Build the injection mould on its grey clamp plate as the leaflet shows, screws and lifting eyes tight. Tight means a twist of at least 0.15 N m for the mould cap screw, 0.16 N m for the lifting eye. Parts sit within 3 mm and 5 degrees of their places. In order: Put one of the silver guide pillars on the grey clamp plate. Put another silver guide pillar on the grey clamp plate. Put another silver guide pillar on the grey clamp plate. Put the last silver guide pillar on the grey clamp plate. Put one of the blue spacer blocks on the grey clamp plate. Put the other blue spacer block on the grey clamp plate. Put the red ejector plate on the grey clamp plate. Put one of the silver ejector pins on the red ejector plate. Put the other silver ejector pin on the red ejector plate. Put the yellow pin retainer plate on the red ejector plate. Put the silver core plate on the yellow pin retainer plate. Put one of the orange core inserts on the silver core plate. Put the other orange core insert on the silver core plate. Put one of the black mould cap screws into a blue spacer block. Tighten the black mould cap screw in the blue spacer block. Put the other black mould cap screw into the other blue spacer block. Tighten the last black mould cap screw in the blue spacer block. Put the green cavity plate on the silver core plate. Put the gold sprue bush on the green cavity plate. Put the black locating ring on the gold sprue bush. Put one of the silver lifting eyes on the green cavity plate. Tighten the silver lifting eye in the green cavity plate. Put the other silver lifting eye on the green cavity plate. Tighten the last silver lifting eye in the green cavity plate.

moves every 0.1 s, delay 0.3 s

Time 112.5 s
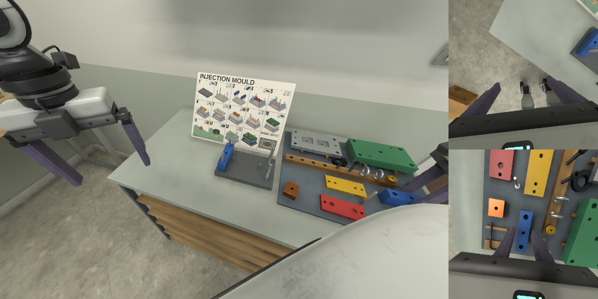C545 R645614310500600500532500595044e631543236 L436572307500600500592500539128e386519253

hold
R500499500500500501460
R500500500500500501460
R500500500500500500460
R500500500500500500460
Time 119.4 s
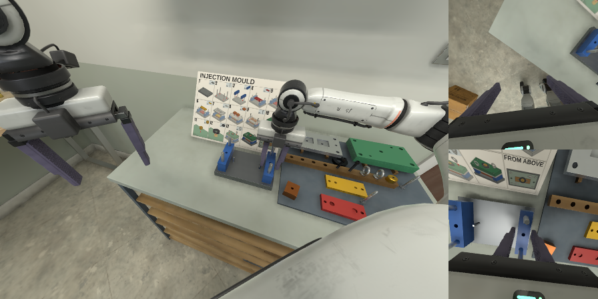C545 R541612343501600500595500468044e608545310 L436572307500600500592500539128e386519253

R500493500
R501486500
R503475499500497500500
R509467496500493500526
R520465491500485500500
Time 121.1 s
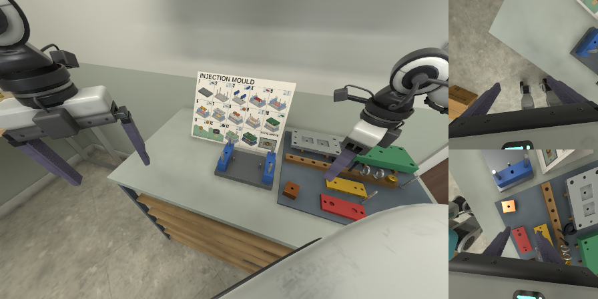C545 R578591321500600501576500565070e632538267 L436572307500600500592500539128e386519253

R518532482500482500500e499499470
R513523487500487500500e498500480
R508514492500492500500
R504506496
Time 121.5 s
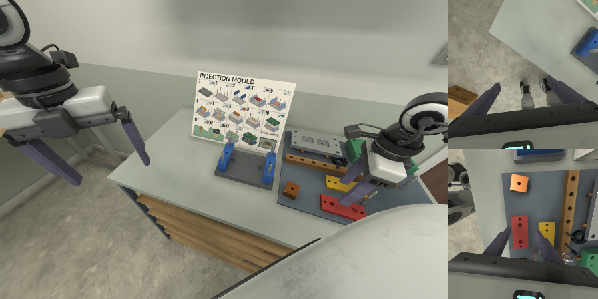C545 R589607310500600500548500587070e633536249 L436572307500600500592500539128e386519253

R501501499500499500500
hold
hold
hold
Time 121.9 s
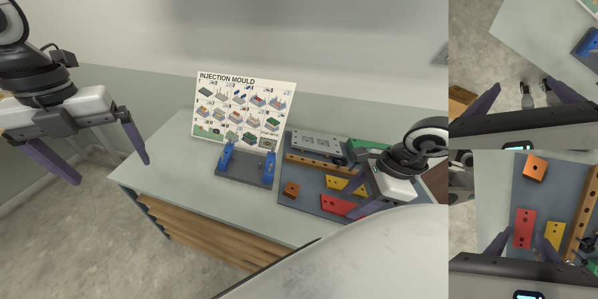C545 R593614306500600500536500593070e632535243 L436572307500600500592500539128e386519253

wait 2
R500504501
R500509501
R500513500
R500515500
R500513500
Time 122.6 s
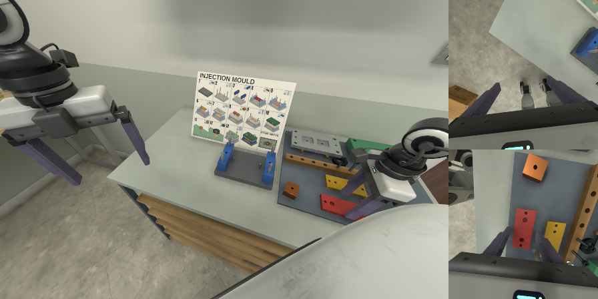C545 R593615306500600500536500593070e632535243 L436572307500600500592500539128e386519253

R500509500
hold
hold
R500500500500500500460
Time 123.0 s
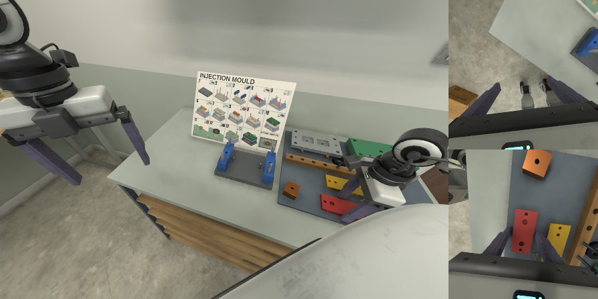C545 R593621306500600500536500593070e633535245 L436572307500600500592500539128e386519253

R500500500500500500460
R500500500500500500460
hold
R500500500500500500460
R500500500500500500490
R500500500500500500490
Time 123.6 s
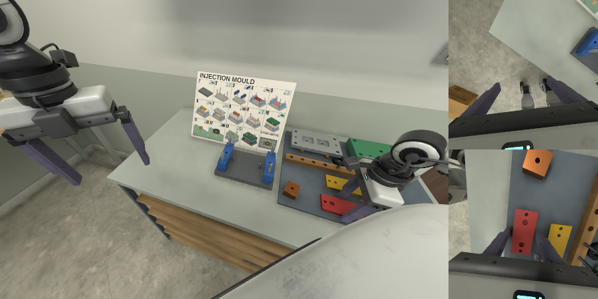C545 R593622306500600500536500593064e633535245 L436572307500600500592500539128e386519253

R500500500500500500490
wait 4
R500493500
R498487502
R491484508
R484481515e502507521
R475478523e501510537
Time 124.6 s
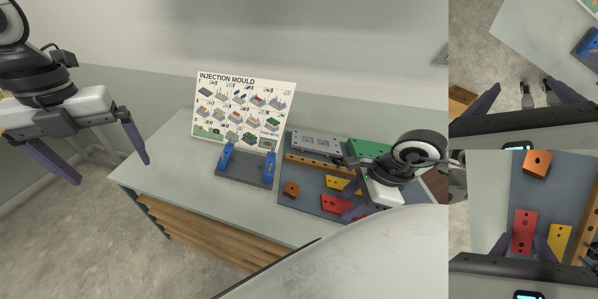C545 R593621306500600500536500593056e633534245 L436572307500600500592500539128e386519253

R468475529
R464473531500499500500
R462473530
R461472530
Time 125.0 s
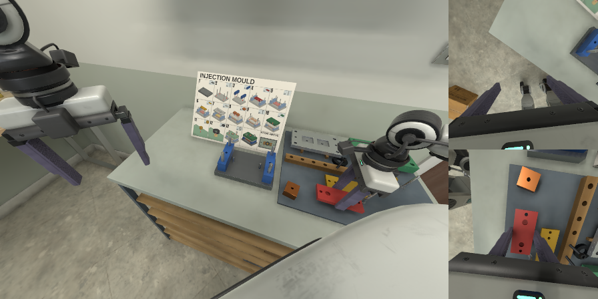C545 R587613313500600500536500593056e633537254 L436572307500600500592500539128e386519253

R461473528501499500500
R461475526
R461479524
R458488523
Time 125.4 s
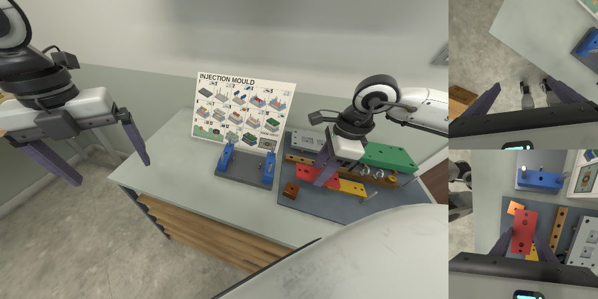C545 R570601326500600499535500594056e628539280 L436572307500600500592500539128e386519253

R454496523500499500500
R451500522
R450500520501499501500e460497534
R454500517e462494528
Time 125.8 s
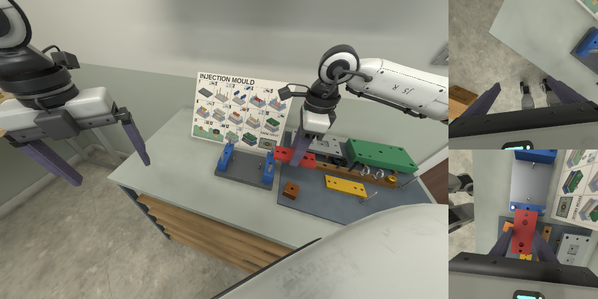C545 R555593336500600500534500594056e616539301 L436572307500600500592500539128e386519253

R461500514e467498522
R474504509e478500513
R485510504e488504507
R490520503e493508504
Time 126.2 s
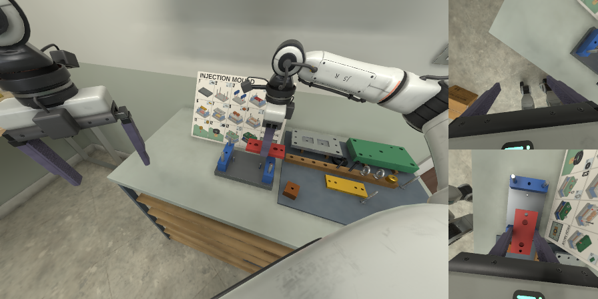C545 R534592345501600499533500594056e599537317 L436572307500600500592500539128e386519253

R492529503500499500500
R495527501
R497518500
R499508500
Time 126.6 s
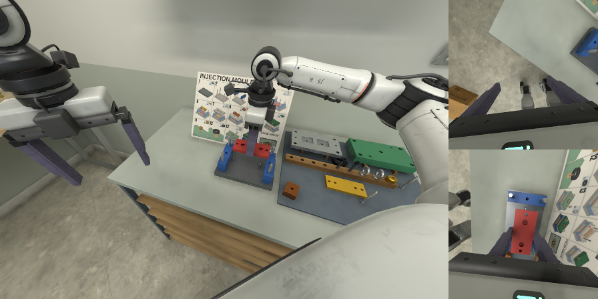C545 R522597349500600500533500594056e592540322 L436572307500600500592500539128e386519253

R500502500
hold
hold
hold
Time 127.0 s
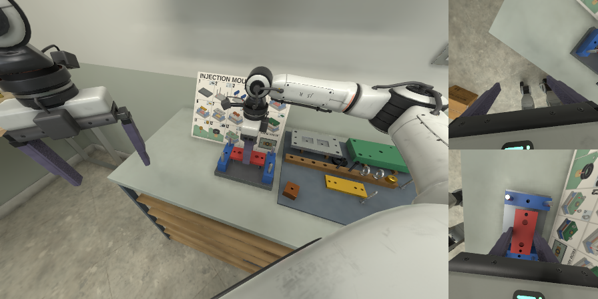C545 R521606349501600500532500595056e590543322 L436572307500600500592500539128e386519253

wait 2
R500504500
R500509499
R500511499
R500511500
R500511500
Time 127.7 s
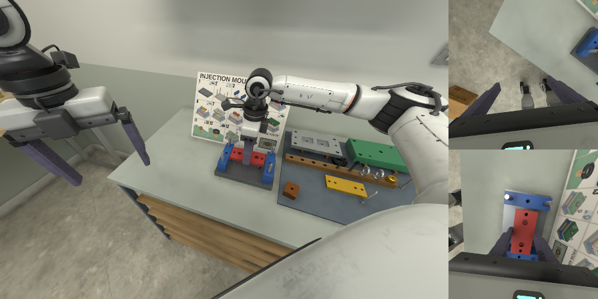C545 R521608350500600500532500595056e590543322 L436572307500600500592500539128e386519253

R500510500
R500512500
R500515500
R500512500
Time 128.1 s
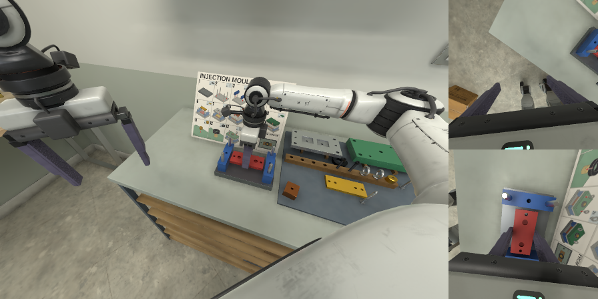C545 R521612349500600500532500595056e591545322 L436572307500600500592500539128e386519253

R500507500
hold
hold
R500502500500500501512
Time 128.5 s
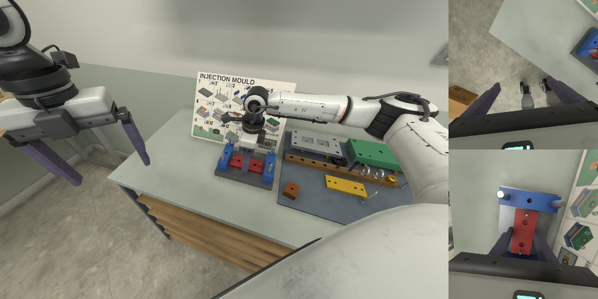C545 R521618349500600500532500595056e590547322 L436572307500600500592500539128e386519253

hold
hold
hold
hold
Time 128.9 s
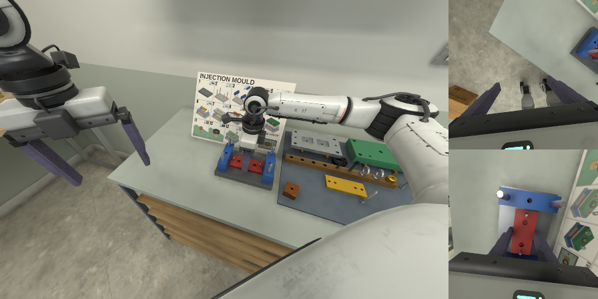C545 R521618350500600500532500595056e591548322 L436572307500600500592500539128e386519253

hold
hold
hold
R500493500
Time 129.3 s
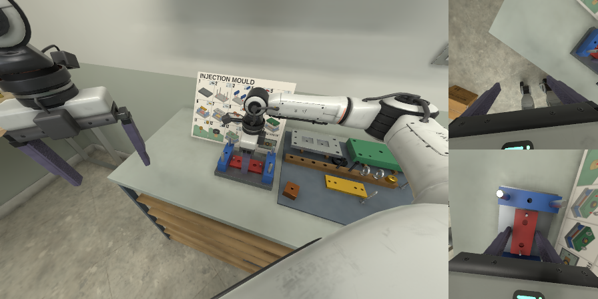C545 R521619349500600500532500595068e591548322 L436572307500600500592500539128e386519253

R501485500
R505473498
R510464495500500500460
R520460492500500499460
R529462489500500499460
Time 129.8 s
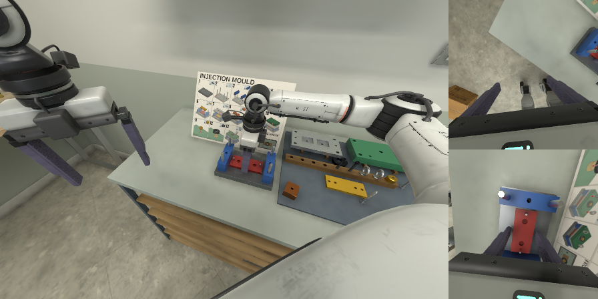C545 R521616350500600500532500595068e591547321 L436572307500600500592500539128e386519253

R531469487500500500470
R532477487
R537488485
R543497483
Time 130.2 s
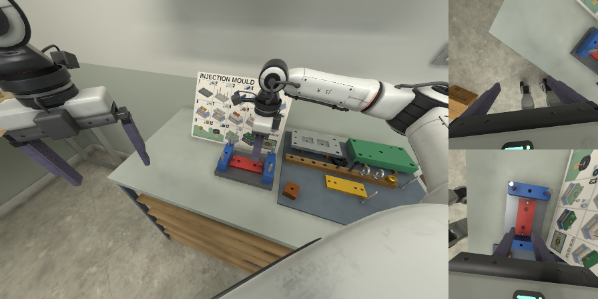C545 R529599346500600501532499595034e599541317 L436572307500600500592500539128e386519253

R547502481
R549504480
R549505480
R549505480
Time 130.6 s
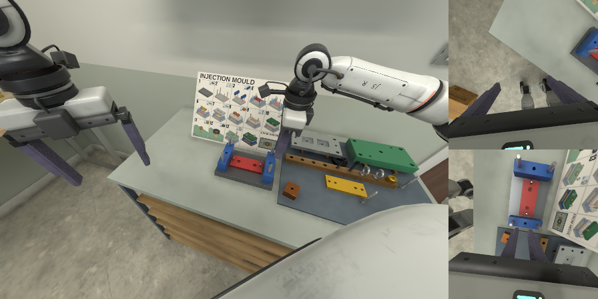C545 R546593339500600501532499595025e612539306 L436572307500600500592500539128e386519253

R549505481
R549505481e518502450
R549505480499501499500e514504450
R549505480e510503449
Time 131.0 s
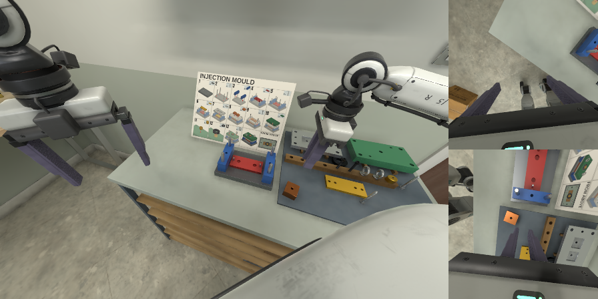C545 R567595330499600501532499595025e627539284 L436572307500600500592500539128e386519253

R549505480
R549506481
R546505482
R540504484
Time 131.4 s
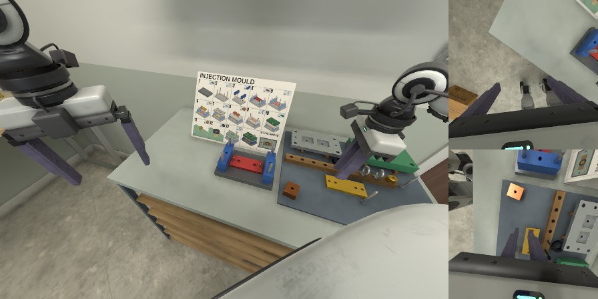C545 R589597322500600500533500595025e633539261 L436572307500600500592500539128e386519253

R529503489e498502478
R518502493e499504488
R508501497
hold
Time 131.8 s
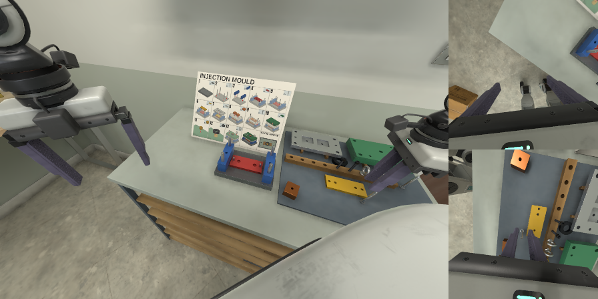C545 R609599313500600500533500595025e632539242 L436572307500600500592500539128e386519253

hold
hold
hold
hold
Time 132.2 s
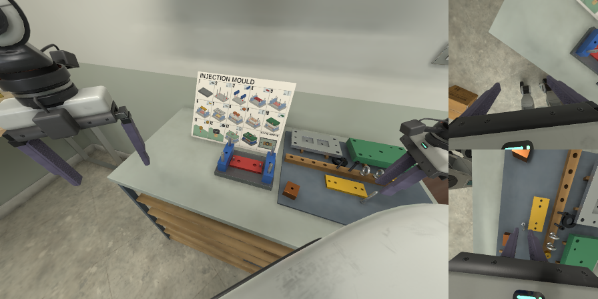C545 R614600311500600500533500595025e632540239 L436572307500600500592500539128e386519253

hold
R500506500
R500513500
R501520500
R500524500
R500521500
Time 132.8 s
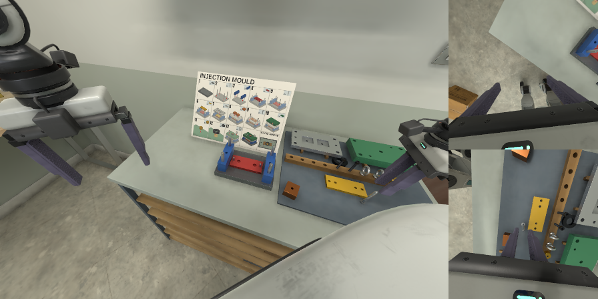C545 R614601312500600500533500595025e632540239 L436572307500600500592500539128e386519253

R500514500
R500506500
hold
hold
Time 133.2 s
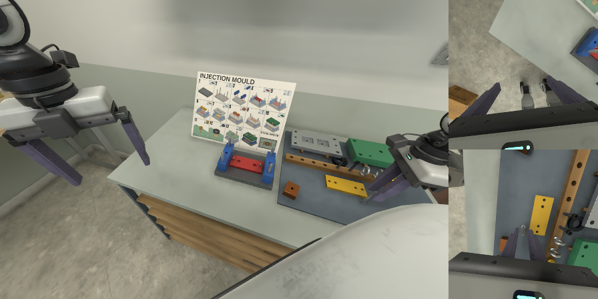C545 R614610312500600500533500594025e632539239 L436572307500600500592500539128e386519253

R500500500500500500474
hold
hold
hold
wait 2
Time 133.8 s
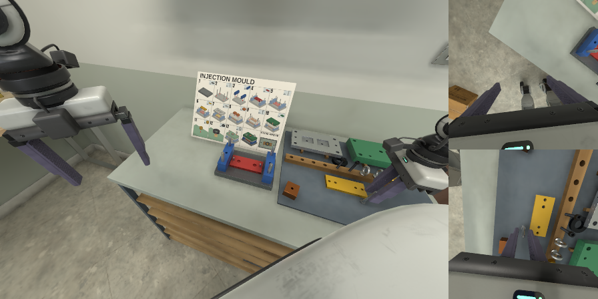C545 R614612312500600500533500594025e632539239 L436572307500600500592500539128e386519253

hold
hold
R500493500e500504499
R498487501
R489485504
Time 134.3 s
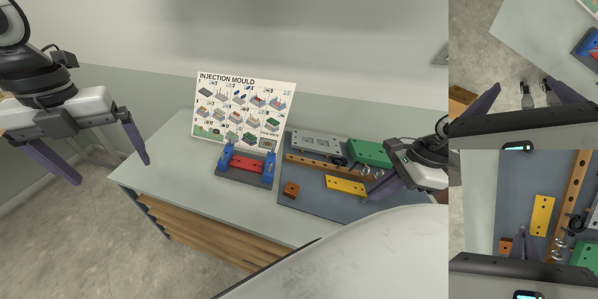C545 R614612312500600500533500594006e632539239 L436572307500600500592500539128e386519253

R479485509
R465487514
R455489518
R450490519
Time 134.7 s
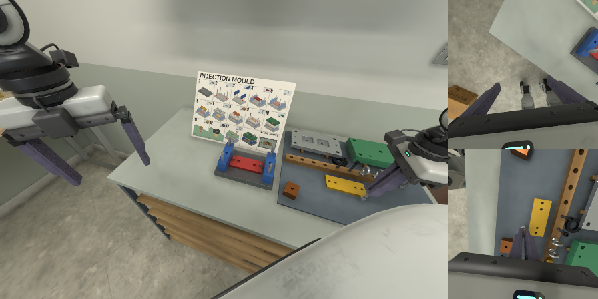C545 R611606313500600500533500594006e632540240 L436572307500600500592500539128e386519253

R449490520
R449490520
R449490520
R449490520
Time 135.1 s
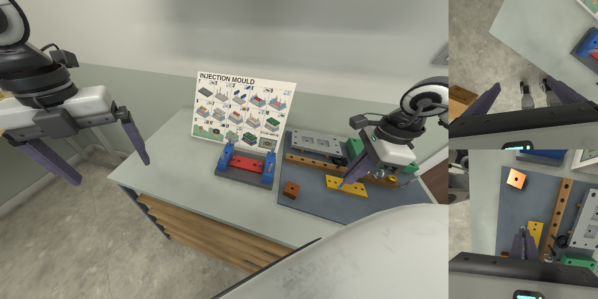C545 R594602320501600500533500594006e633539256 L436572307500600500592500539128e386519253

R449490520
R450490520
R450490520e469497547
R453493518e468494541
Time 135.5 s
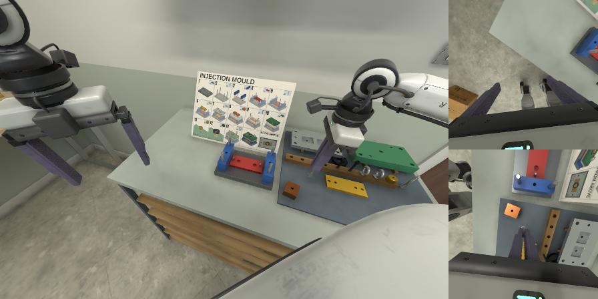C545 R568596330501600500533500594006e628539281 L436572307500600500592500539128e386519253

R456496517
R454498518
R450501520
R449506521
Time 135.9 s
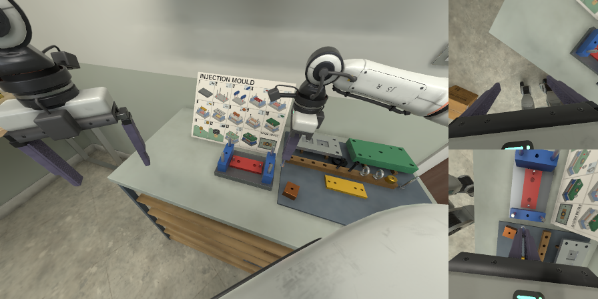C545 R547593338501600499533500594006e615538303 L436572307500600500592500539128e386519253

R451509520
R459513516
R468516513
R481516508
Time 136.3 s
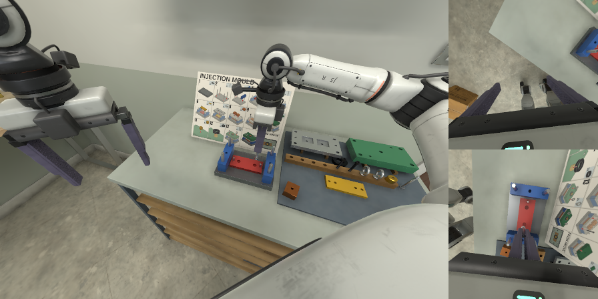C545 R525595347501600499533500594006e597538319 L436572307500600500592500539128e386519253

R493515503
R499509501
hold
hold
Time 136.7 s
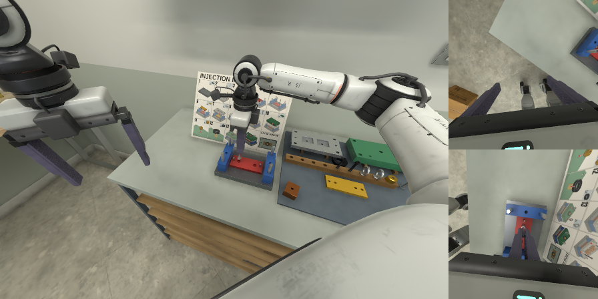C545 R513601352501600500533500594006e583540325 L436572307500600500592500539128e386519253

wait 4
R500503500
R500506500
R500507500
R500506500
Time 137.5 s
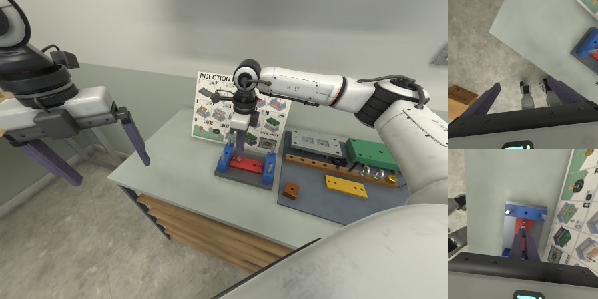C545 R513603352500600500533500595006e583541325 L436572307500600500592500539128e386519253

R500506500
R500505500
R500503500
hold
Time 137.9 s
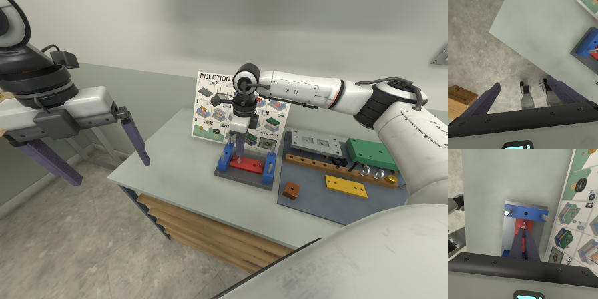C545 R513605352500600500533500594006e583542325 L436572307500600500592500539128e386519253

hold
R500501500500500500513
hold
hold
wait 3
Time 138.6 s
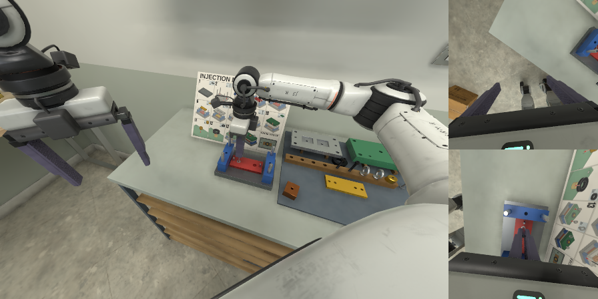C545 R513606352500600500533500594006e583543325 L436572307500600500592500539128e386519253

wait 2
R500494500
R500486500e500490501
R501476500
R504469500500500500506
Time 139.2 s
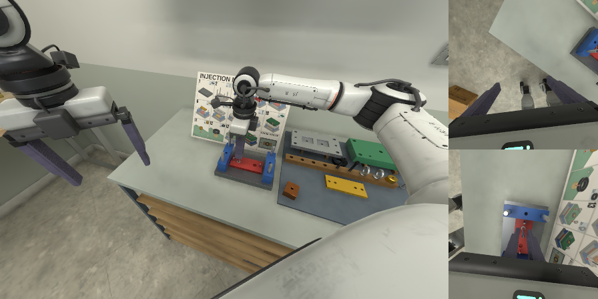C545 R513607352500600500533500594019e583543325 L436572307500600500592500539128e386519253

R513474498
R523484496
R536492494
R546497492
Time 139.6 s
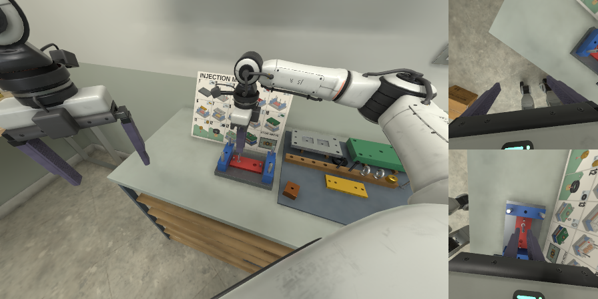C545 R514597352500600500533500595019e584538325 L436572307500600500592500539128e386519253

R551500490
R552501490
R552501491
R552502491
